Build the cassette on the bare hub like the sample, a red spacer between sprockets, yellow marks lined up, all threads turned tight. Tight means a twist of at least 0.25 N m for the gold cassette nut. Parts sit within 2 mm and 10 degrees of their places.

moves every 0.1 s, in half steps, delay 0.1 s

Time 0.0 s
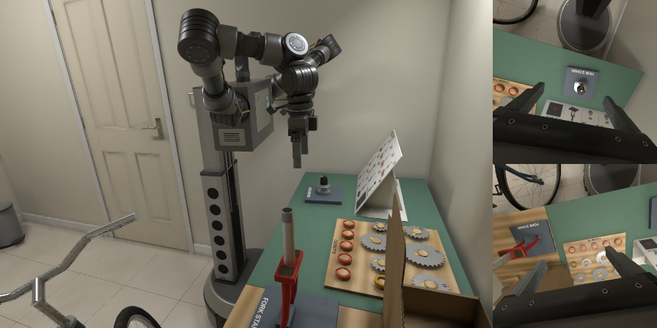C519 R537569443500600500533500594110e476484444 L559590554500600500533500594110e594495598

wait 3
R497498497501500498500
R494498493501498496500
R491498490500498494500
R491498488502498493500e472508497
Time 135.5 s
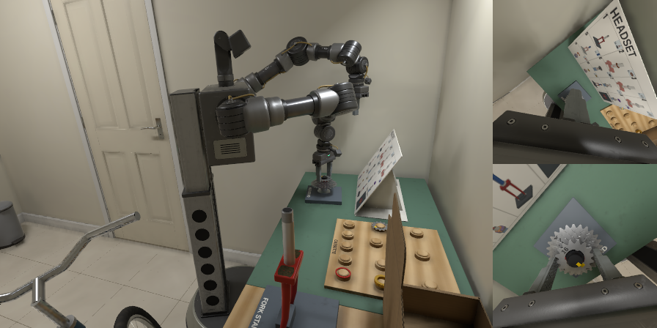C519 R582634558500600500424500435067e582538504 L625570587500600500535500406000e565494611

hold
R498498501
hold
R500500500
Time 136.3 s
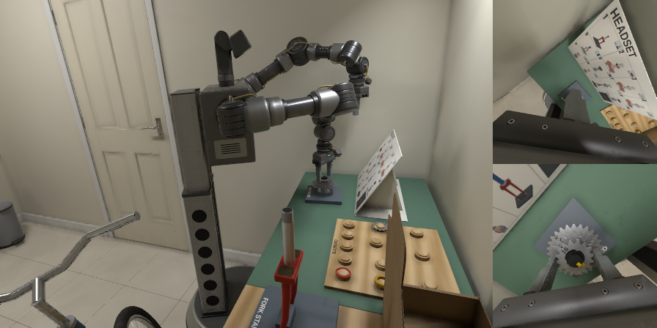C519 R582635558500600499424500435067e582538504 L625570587500600500535500406000e565494611

R501500502499504498500
R499500502500508500500
R498500501500502500500
R498500499502496499500
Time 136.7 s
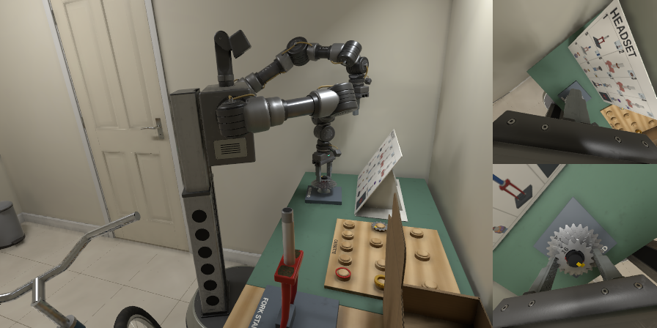C519 R582635558500600499423499436067e582538504 L625570587500600500535500406000e565494611

R499500498502494499500
hold
R501500498500504500500
R501500498498506501500
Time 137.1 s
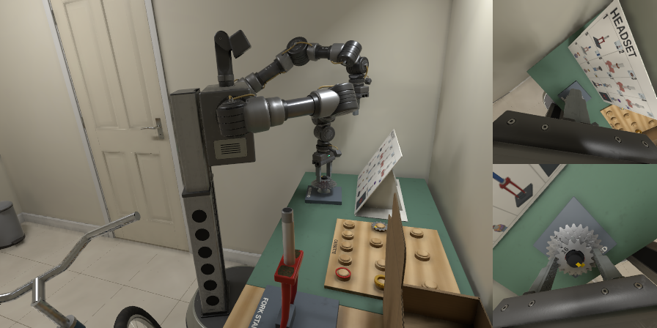C519 R581635558500600500424500434067e582538504 L625570587500600500535500406000e565494611

R502500499498502501500
hold
R502500499499498498500
R500500500
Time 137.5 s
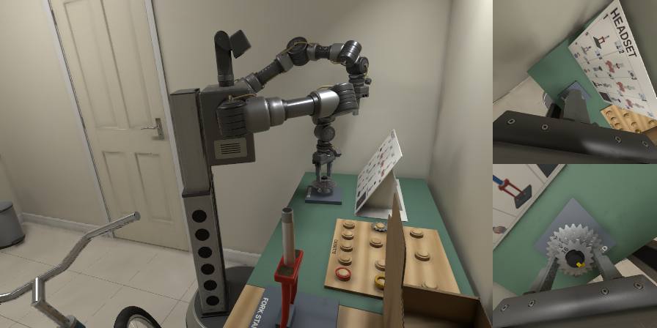C519 R582635558500600499423499436067e582539504 L625570587500600500535500406000e565494611

hold
hold
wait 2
R500502500
R500506500
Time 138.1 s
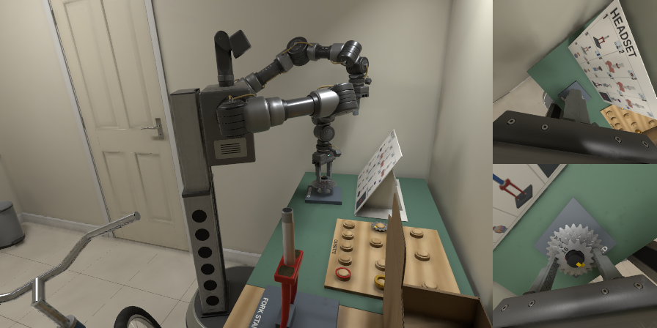C519 R582635558500600499423500436067e582538504 L625570587500600500535500406000e565494611

R500508500
hold
hold
hold
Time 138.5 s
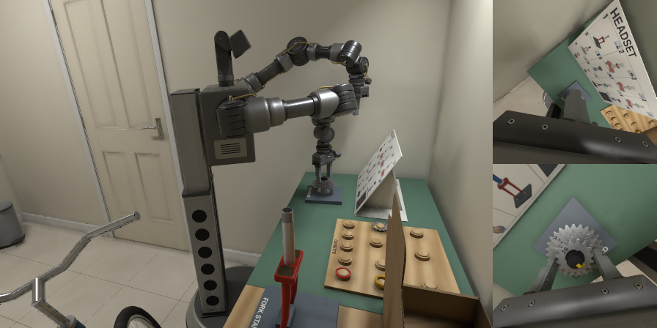C519 R582636558501600499424500436067e582539504 L625570587500600500535500406000e565494611

R500502500501500502511
hold
hold
hold
R501496498
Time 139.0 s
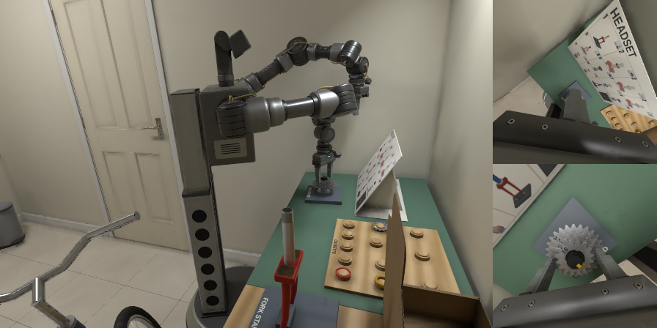C519 R582636558500600499424499436078e582539504 L625570587500600500535500406000e565494611

R505472486500498500500
R508448469500494500500
R518446437502490499500
R526462410500486500500
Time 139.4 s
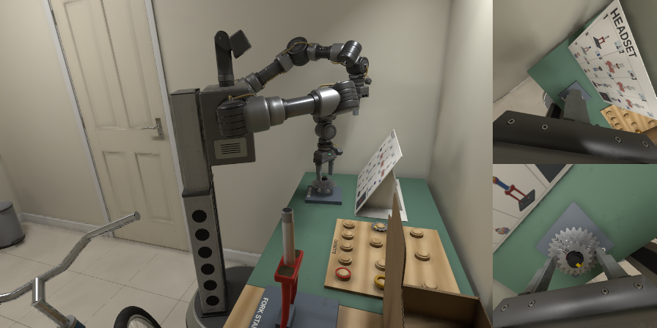C519 R583629554500600499425500433078e583533496 L625570587500600500535500406000e565494611

R530476395500484500500e507468401
R528484389500484500500e501470396
R525490390500484500500
R522492389500482500500
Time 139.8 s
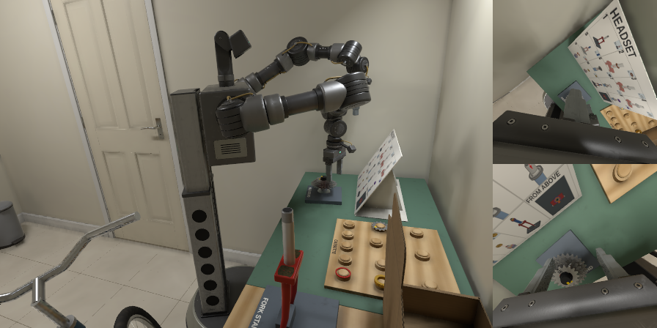C519 R588625535500600500432500427078e584529481 L625570587500600500535500406000e565494611

R518494388500480500500
R517494384500478500500
R511496385498478501500e474486401
R505500387498476501500e469488407
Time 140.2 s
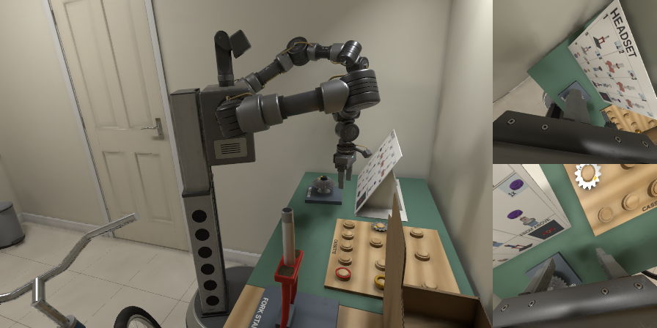C519 R592623512500600500443501418078e581526459 L625570587500600500535500406000e565494611

R499504388500476500500e463492406
R492504386500474500500
R485508388500474500500
R480510387500474500500
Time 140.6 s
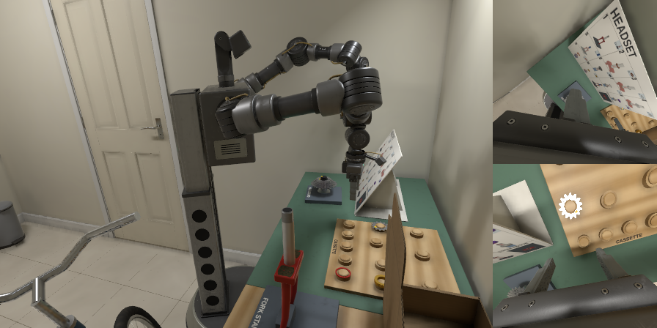C519 R592624486500600500460500408078e571525434 L625570587500600500535500406000e565495611

R473512389498474501500
R465512393498474501500e434522406
R458514395501474502500e426528408
R453516394500476500500
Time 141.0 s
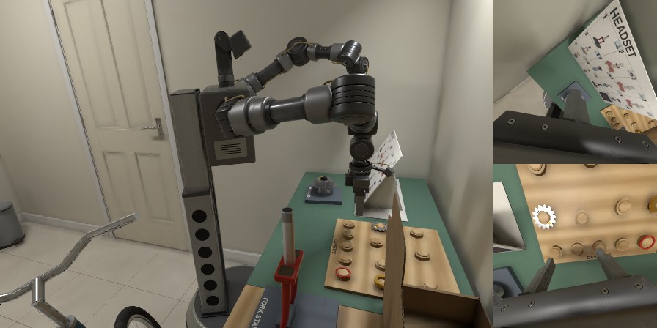C519 R588626467500600500476500403078e562527420 L625570587500600500535500406000e565495611

R449516395500476500500
R447514400500478500500
R442514406500480500500e403534433
R438518407498480501500
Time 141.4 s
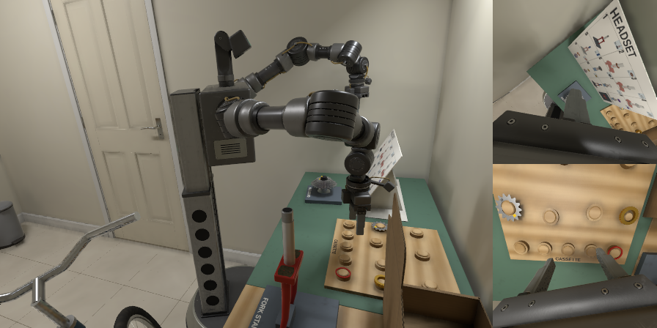C519 R576630443500600501494501400078e539534399 L625570587500600500535500406000e565494611

R439526411498482501500
R443534420500484500500
R457540441500484500500
R474540465500484500500
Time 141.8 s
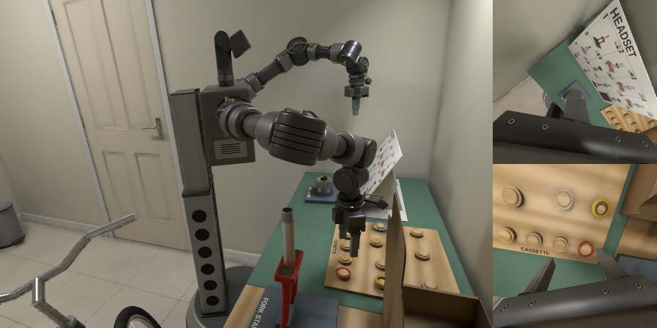C519 R564636425500600501507501400078e521541390 L625570587500600500535500406000e565495611

R490534484498488501500
R497524495498492501500
R500512500
hold
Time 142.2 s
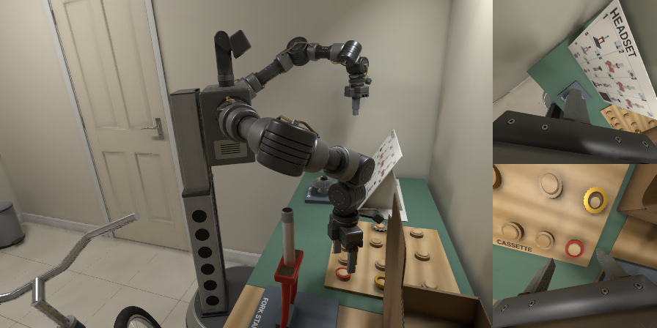C519 R562642422499600500515500401078e521543390 L625570587500600500535500406000e565494611

hold
hold
R500500500
hold
hold
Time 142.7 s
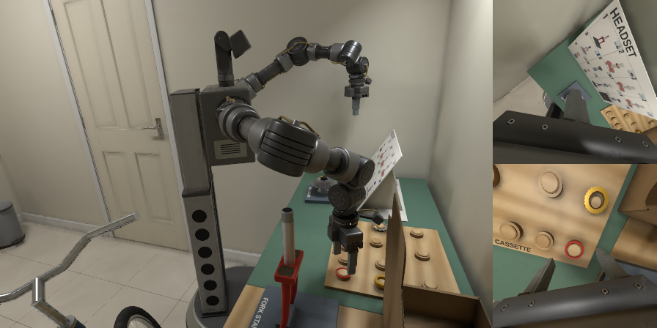C519 R562642422500600500515500401078e521543390 L625570587500600500535500406000e565494611

R499518502500500500480e500516500 Le500500500
R499536502e505524503
R499540502
R502530501
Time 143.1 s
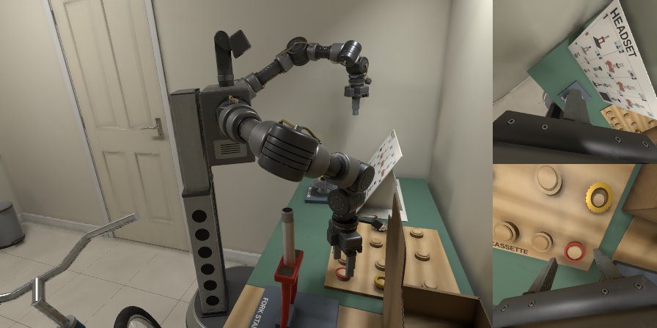C519 R562647422499600500515500401061e521545390 L625570587500600500535500406000e565494611

R501522502
R500514500
R500508500
hold
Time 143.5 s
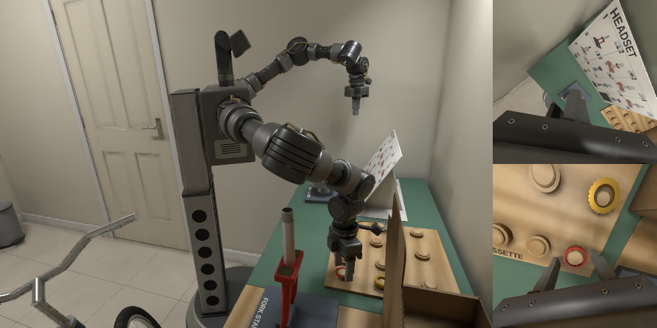C519 R562651422499600500515500401058e523547391 L625570587500600500535500406000e565494611

hold
R500498500
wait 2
R500500500502500499473
hold
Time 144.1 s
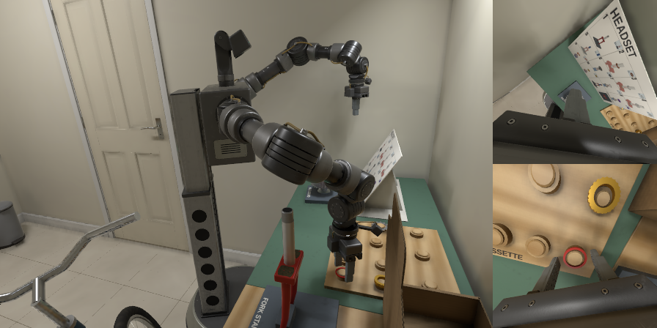C519 R562651422500600500515500401058e523547391 L625570587500600500535500406000e565494611

hold
hold
R501496502
R501476502
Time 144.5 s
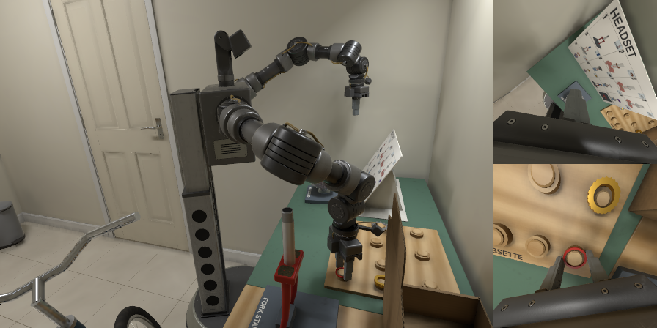C519 R562651422500600501515501401042e523547391 L625570587500600500535500406000e565494611

R501450504499502498500
R506424515498504501500
R517410533498506501500
R533414553500506500500
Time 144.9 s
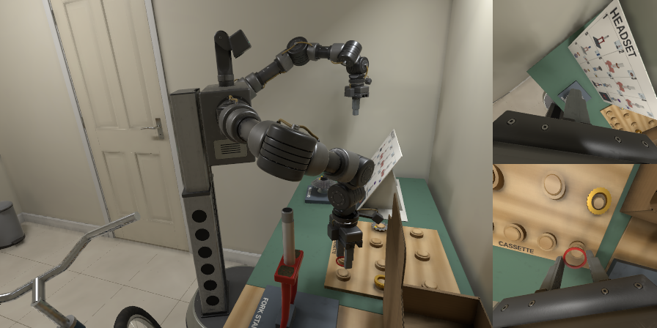C519 R563640424501600500513500401042e520545390 L625570587500600500535500406000e565494611

R546430573501506502500e569466527
R554452587501506502500e594464543
R560468594501508502500
R559482598500508500500e604472565
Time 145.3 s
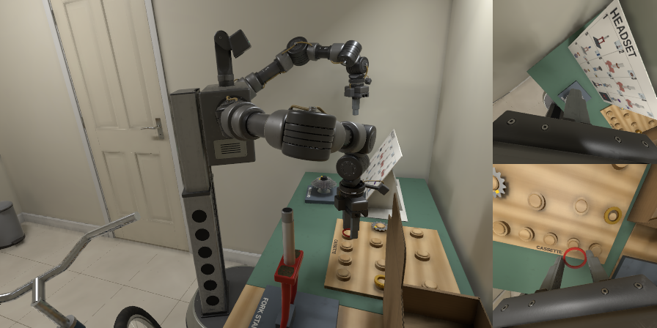C519 R573627439500600500508500400042e533538395 L625570587500600500535500406000e565494611

R559486598500508500500e600468571
R559486596500508500500e593472577
R557484599500510500500e586478581
R553484604500510500500e581484586
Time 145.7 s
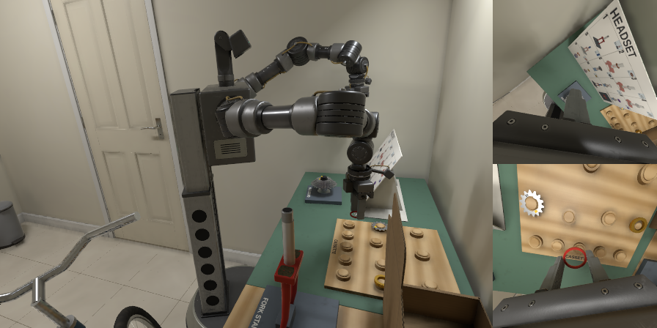C519 R585624459500600500502500400042e553532409 L625570587500600500535500406000e565494611

R545484606501510498500e571488587
R536484611501510498500e564476593
R527486611500510500500e559470596
R517488611500510500500e553478600
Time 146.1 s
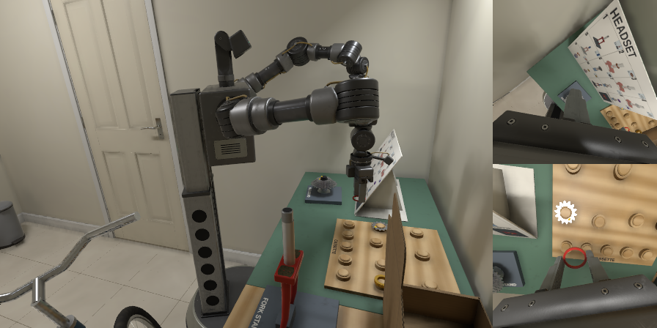C519 R594621484500600500494500400042e571527433 L625570587500600500535500406000e565495611

R508490614500510500500e547490597
R497496613500510500500e540498595
R493498614502510499500e534502597
R485502614502510499500
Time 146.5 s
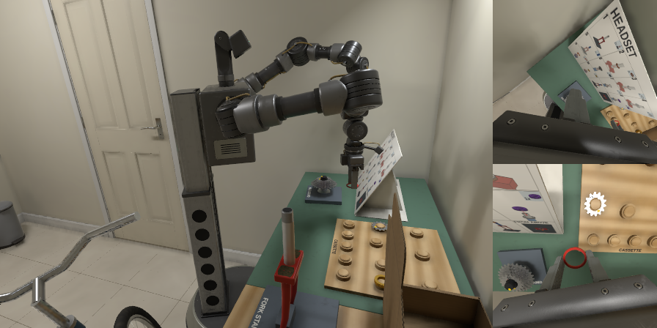C519 R594619507500600500487500401042e580526453 L625570587500600500535500406000e565494611

R478504613500508500500
R476508612500508500500
R474510612502508499500
R472516611502508499500
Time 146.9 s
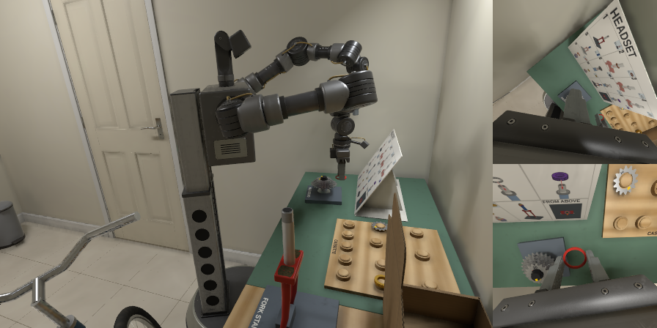C519 R589621530500600500480500402042e584529474 L625570587500600500535500406000e565494611

R471516609500508500500e502514607
R471520603500506500500
R472522590499506498500e491510591
R479524568501506498500e487500576
